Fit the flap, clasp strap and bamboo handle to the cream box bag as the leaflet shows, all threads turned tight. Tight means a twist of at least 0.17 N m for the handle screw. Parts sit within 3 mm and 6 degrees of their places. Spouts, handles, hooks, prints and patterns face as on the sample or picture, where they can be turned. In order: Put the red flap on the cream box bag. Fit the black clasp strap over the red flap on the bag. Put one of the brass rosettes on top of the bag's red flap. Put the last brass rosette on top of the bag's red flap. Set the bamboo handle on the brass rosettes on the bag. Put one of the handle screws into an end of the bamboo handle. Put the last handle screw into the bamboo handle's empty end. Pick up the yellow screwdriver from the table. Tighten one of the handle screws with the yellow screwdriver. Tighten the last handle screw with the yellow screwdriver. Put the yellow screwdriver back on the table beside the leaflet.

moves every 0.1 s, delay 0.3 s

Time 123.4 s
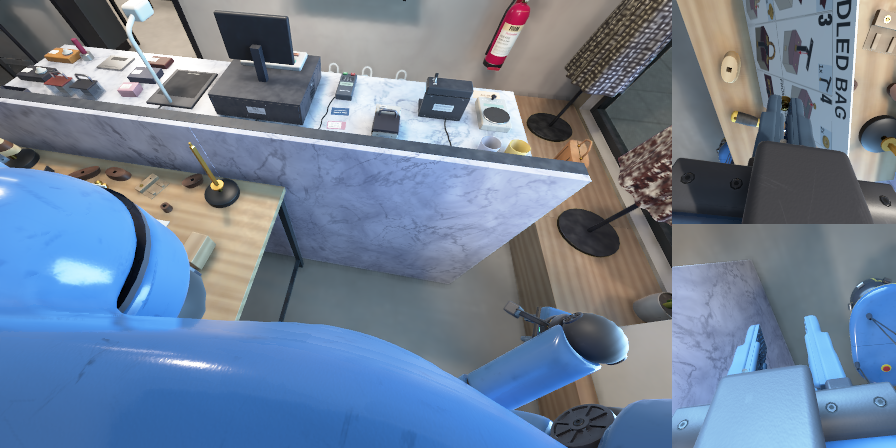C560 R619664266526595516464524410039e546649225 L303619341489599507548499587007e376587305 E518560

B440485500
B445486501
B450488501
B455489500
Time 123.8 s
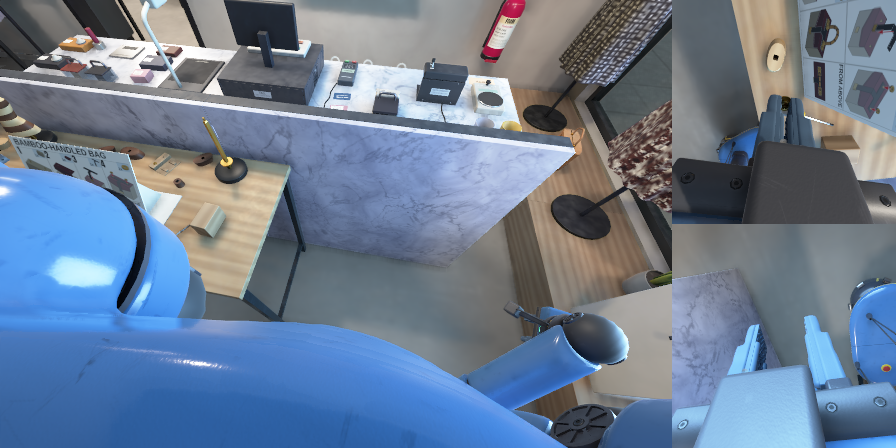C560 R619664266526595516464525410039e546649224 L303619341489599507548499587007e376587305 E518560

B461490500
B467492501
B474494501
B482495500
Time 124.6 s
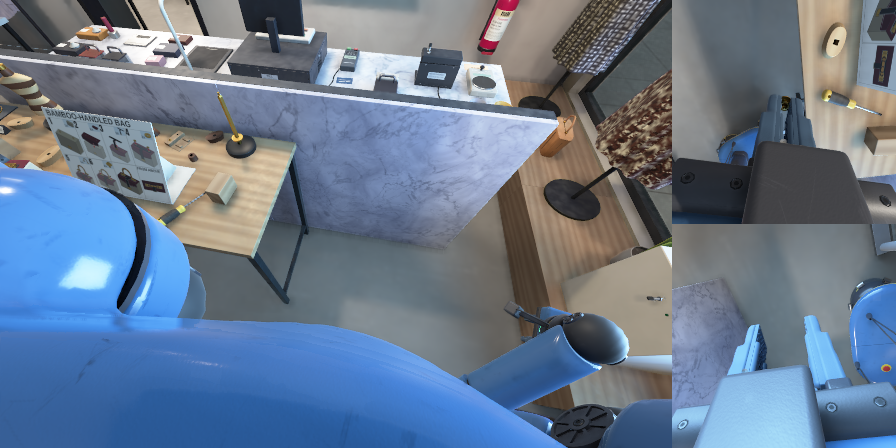C559 R619664267526595516464525410039e546649222 L303619342490599507548499587007e375588302 E518560

B499511499
B499515499
L498501498500500500500 B498519499
B498523499
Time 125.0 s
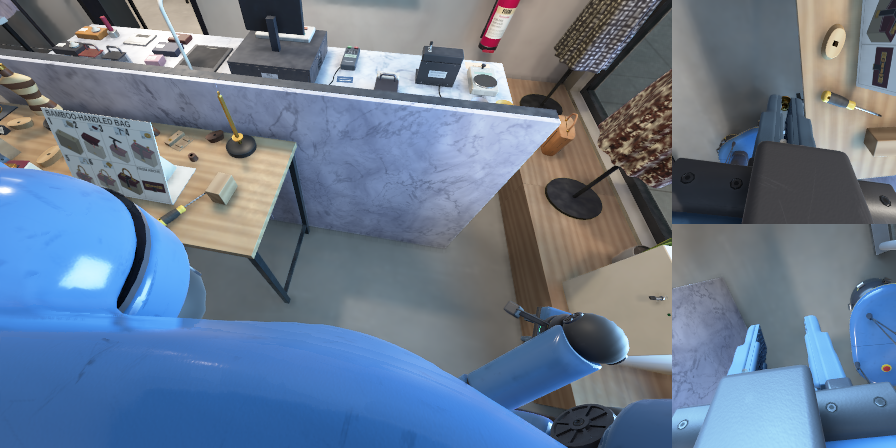C560 R619664266526595515464524410039e546649220 L303619341489599506548500587007e375587300 E518560

L499501501 B498526498
L499500501 B498529498
B498533498
B498536498
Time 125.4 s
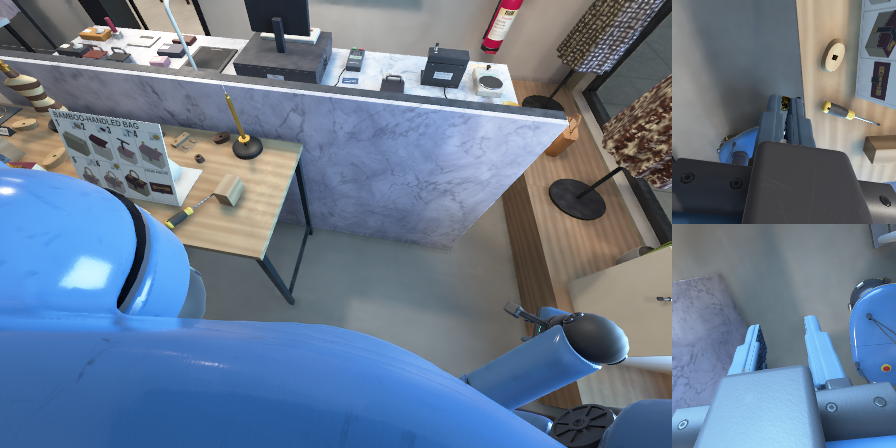C560 R619664266526595516464524410039e547649221 L303619341489599506548500587007e377588301 E518560

B498539497
B497541497
B497544498
B497546498
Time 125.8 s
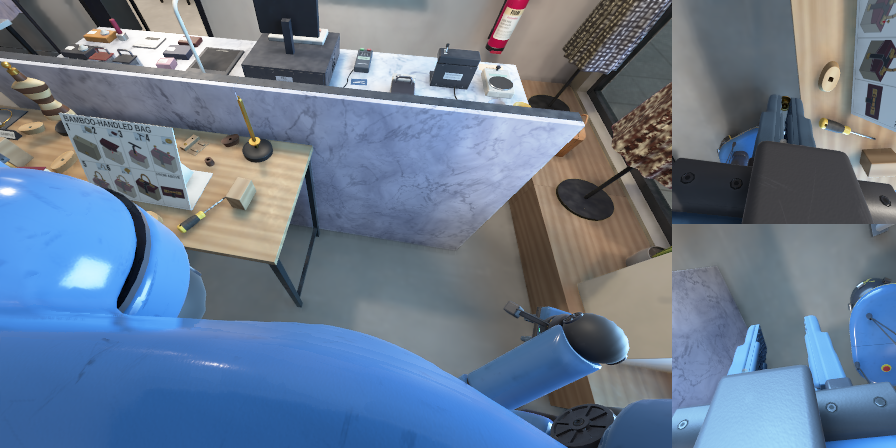C560 R619664266526595516464524410039e546649221 L303619341489599506548500587007e375588301 E518560

B497547497
B497548496
B497549497
B497550497
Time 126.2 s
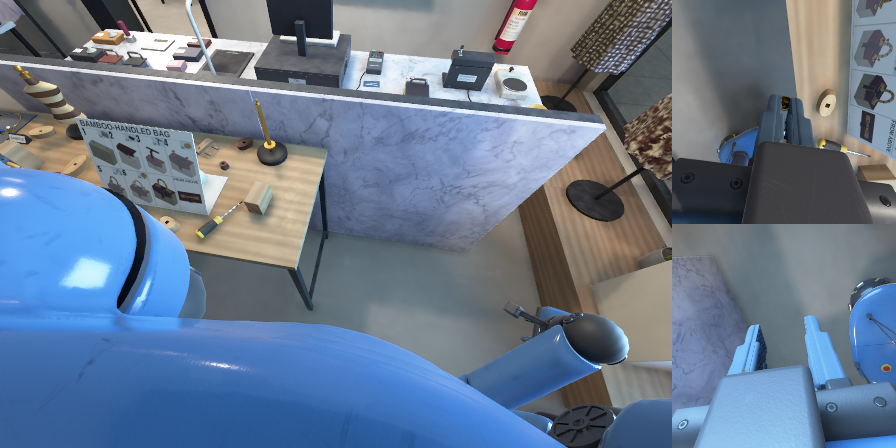C560 R619664266526595516464524410039e546649221 L303619341489599506548500587007e375588301 E518560

B497551497
B497551497
B497551497
B497550497
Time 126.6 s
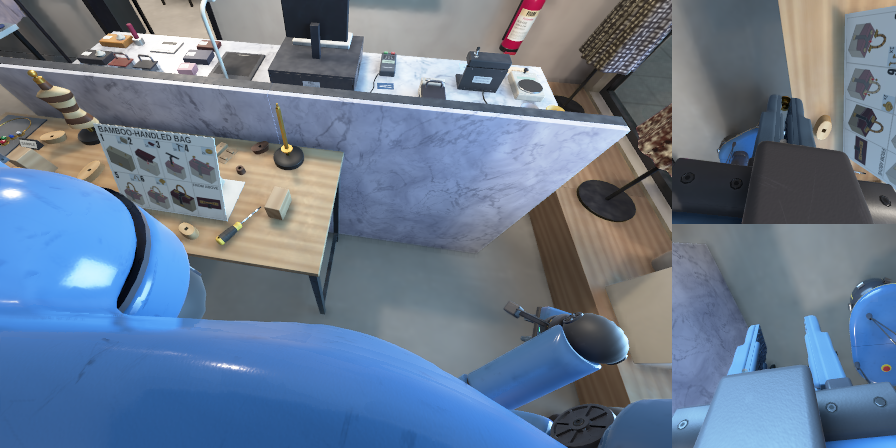C560 R619664266526595516464524410039e546649221 L303619341489599506548500587007e375588301 E518560

B497549497
B497547497
B497546497
B497544497
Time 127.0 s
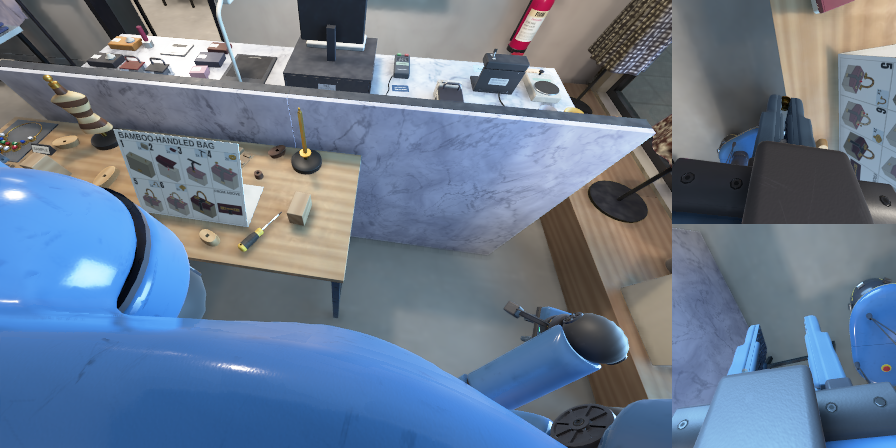C560 R619664266526595515464524410039e546649221 L303619341489599506548500587007e376587301 E518560

B498542497
B498539498
B498537498
B498534498
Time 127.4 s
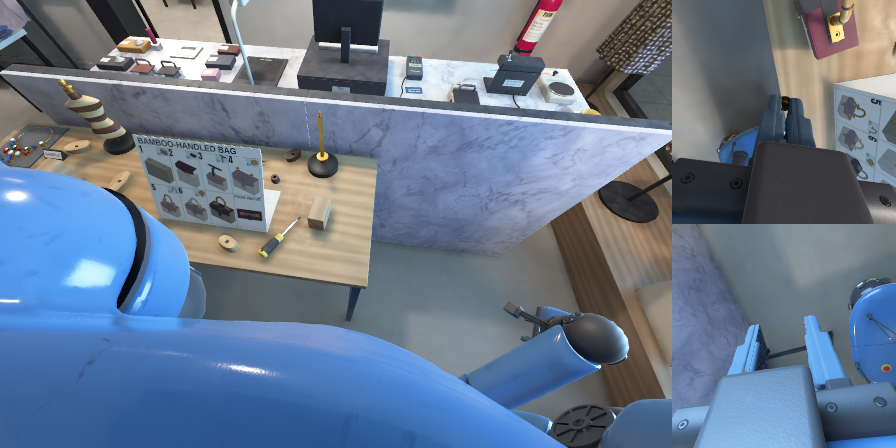C560 R619664266526595516464524410039e548649220 L303619341489599506548500587007e378588300 E518560

B498530498
B498526498
B498523498
B499520499
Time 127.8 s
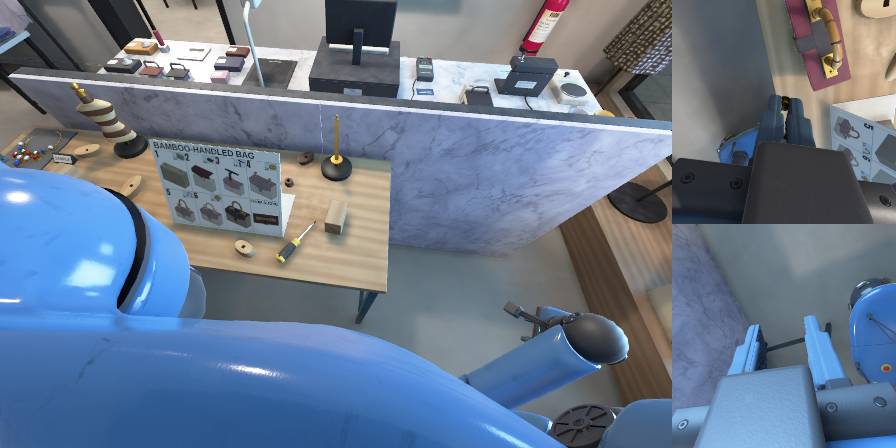C560 R619664266526595515464524410039e546649221 L303619341489599506548500587007e376587301 E518560

B499516499
B499512499
B499508500
hold
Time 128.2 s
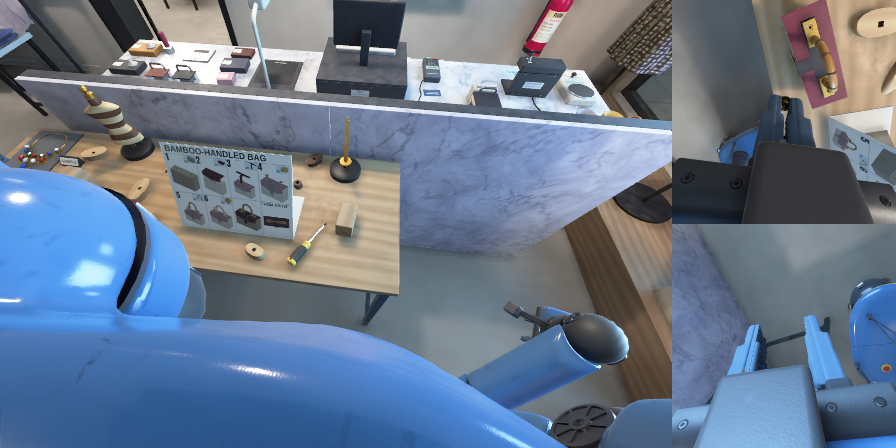C560 R619664266526595515464524410039e547649221 L303619341489599506548500587007e376587301 E518560

hold
hold
hold
hold
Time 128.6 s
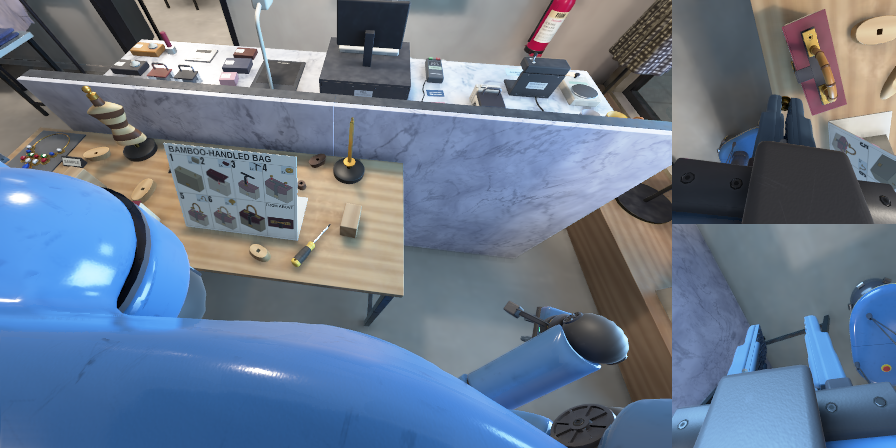C560 R619664266526595516464524410039e546649221 L303619341489599506548500587007e376587301 E518560

hold
hold
hold
hold
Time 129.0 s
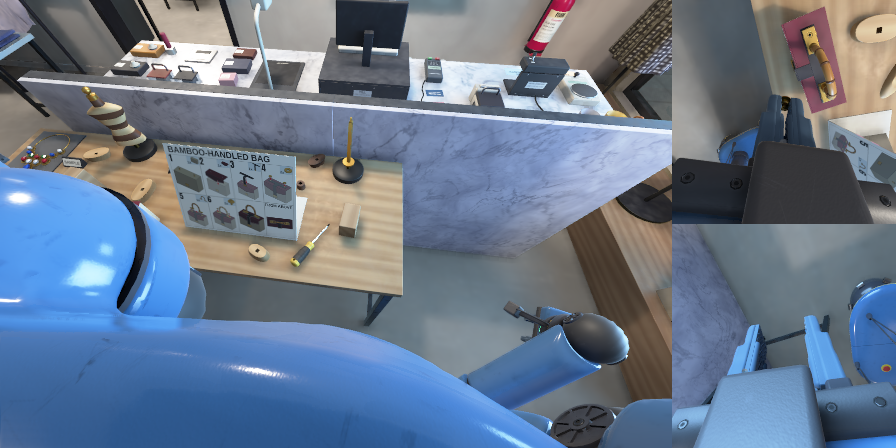C560 R619664266526595515464524410039e546649221 L303619341489599506548500587007e375588301 E518560

hold
L507508502500496500500
L514519504500492499500
L522532506500487498500
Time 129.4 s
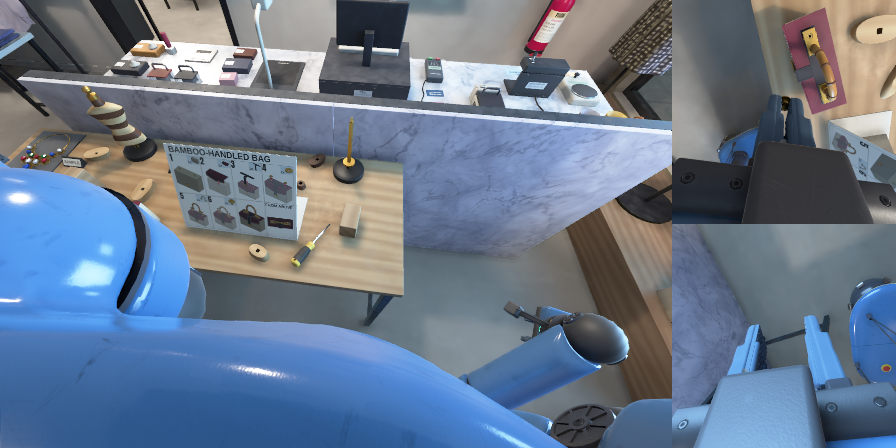C560 R619664266526595516464524410039e546649221 L303619341489599506548500588007e375588301 E518560

L529539508499482498500
L534544509499480498500
L535546510499480498500
L530544513500481498500
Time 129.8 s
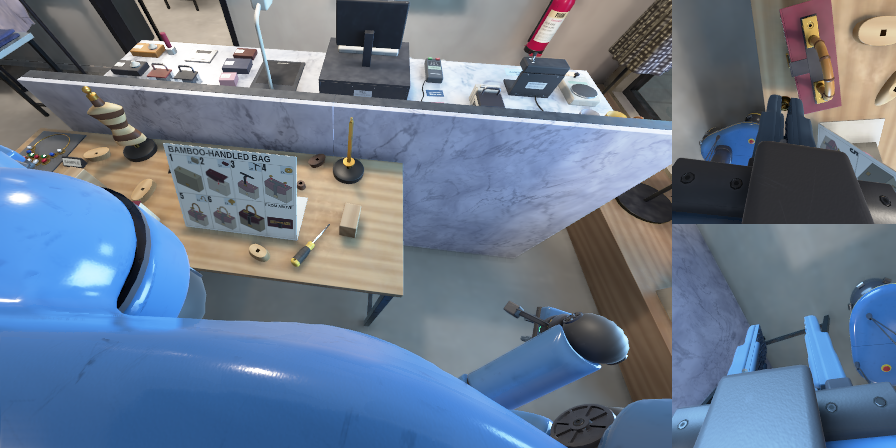C560 R619664266526595516464524410039e546649221 L312632344490599504531499595007e382600302 E518560

L524540515500483499500
L515530514500488499500
L509520511500493499500
L504509506500496500500
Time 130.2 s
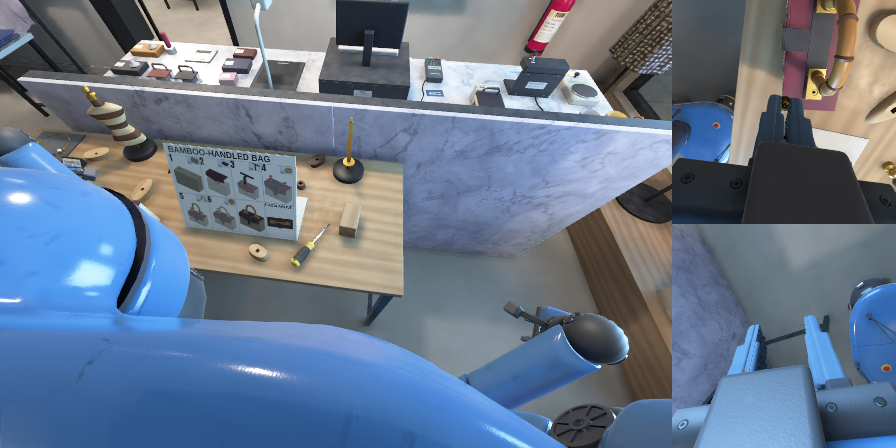C560 R619664266526595515464524410039e546649221 L325651349492600500502500600007e392613303 E518560

L501503502
hold
hold
hold
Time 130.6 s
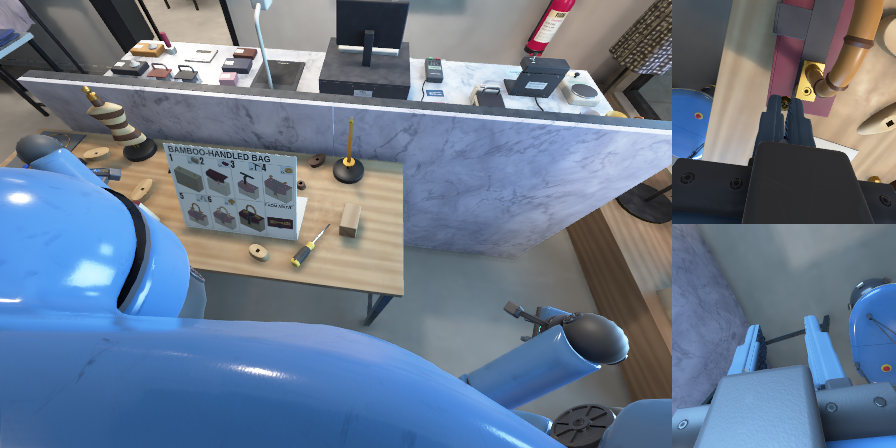C560 R619664266526595515464524410039e546649221 L328656352492600500495500600007e394614304 E518560

hold
L499504508
L498508515500500499500
L498509514
L499510510
L499506505
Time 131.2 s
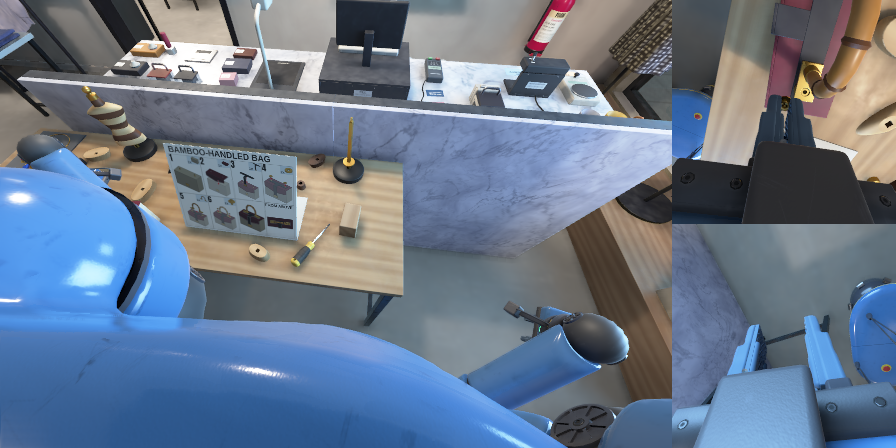C560 R619664266526595516464524410039e546649221 L328658355493600500495500600007e393611306 E518560

L500502501
hold
hold
L500501500
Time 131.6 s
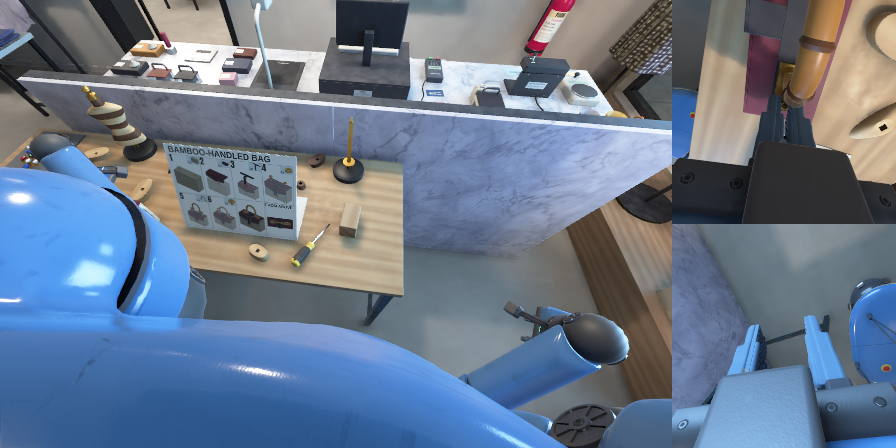C560 R619664266526595515464524410039e546649221 L327661358493600500495500600007e392609307 E518560

L500504500
L500505500
L500504500
L500502500
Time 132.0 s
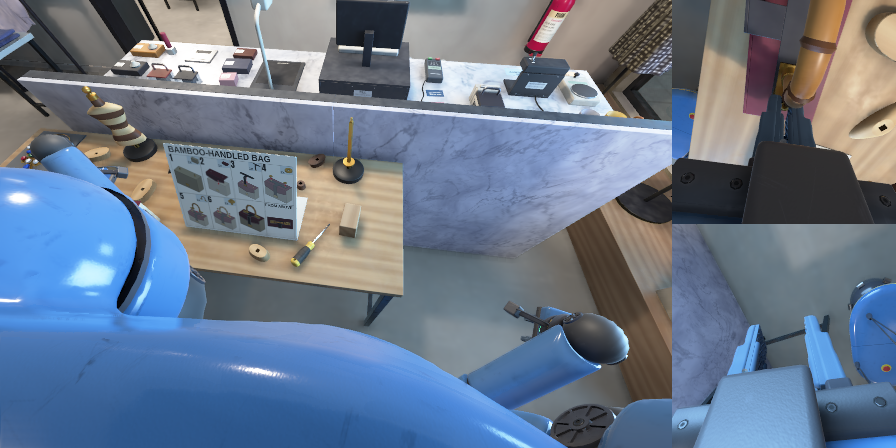C560 R619664266526595516464524410039e546649221 L327661358493600500495500600007e392609308 E518560

hold
hold
L500500499500500500513
hold
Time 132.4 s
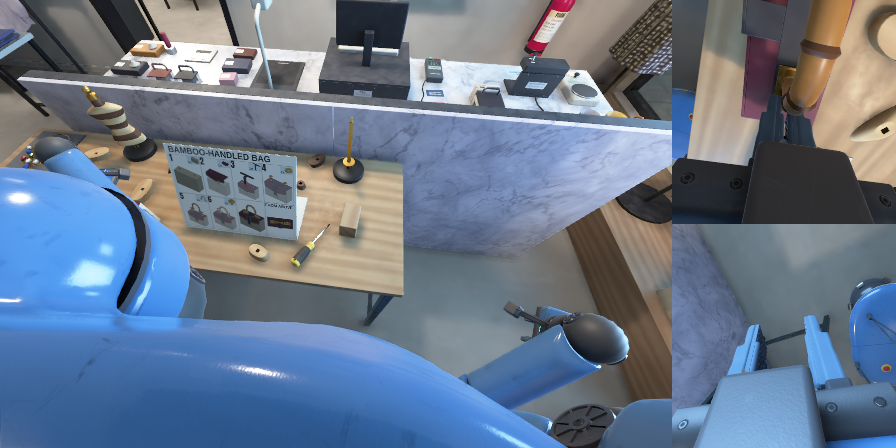C560 R619664266526595516464524410039e546649221 L327663358493600500495500600007e392609308 E518560

hold
hold
hold
hold
L503494501
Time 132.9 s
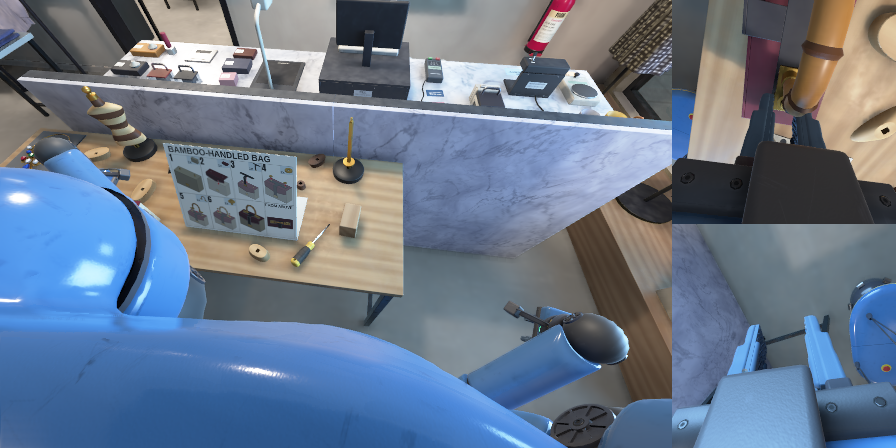C560 R619664266526595516464524410039e546649221 L327663358493600500495500600020e392609307 E518560

L507485501
L510481500
L512481500
L510486500
hold
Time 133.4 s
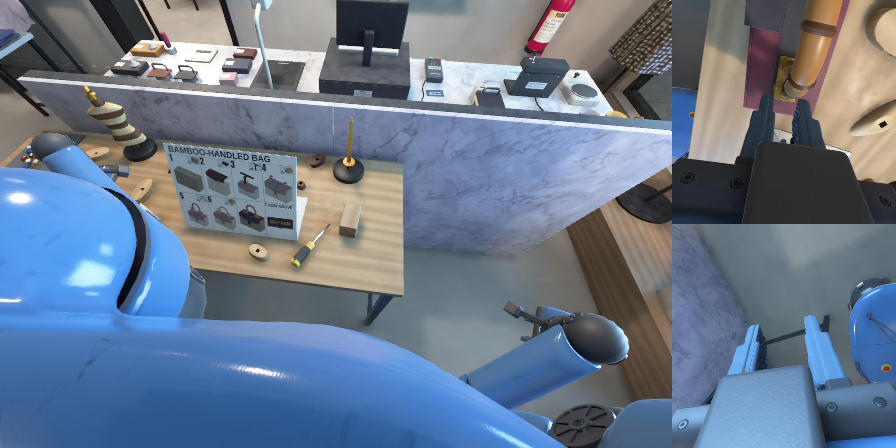C560 R619664266526595515464524410039e546649221 L330658358493600500495500600020e394611307 E518560

hold
hold
hold
L500494492501503501500
